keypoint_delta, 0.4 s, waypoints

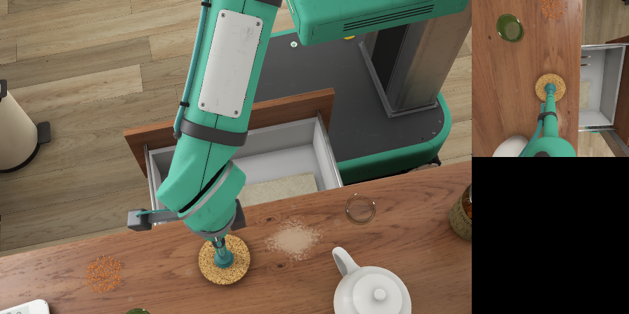R -77 871 249, 0 100 0, -30 0 95, 0. Camera 1074, -6 89 45, 100 7 0

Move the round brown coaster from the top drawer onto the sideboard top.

R500511500500499500500499500
